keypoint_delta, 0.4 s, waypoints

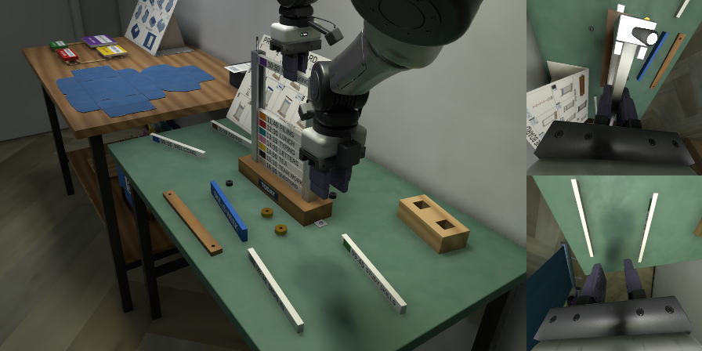R 114 397 663, 0 100 0, 85 0 53, 30. L 69 300 963, 0 100 0, -85 0 -53, 11. Camera 1337, 0 50 87, 100 -1 0

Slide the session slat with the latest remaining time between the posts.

R500500499499500501499500501 L500590501509500504491500492
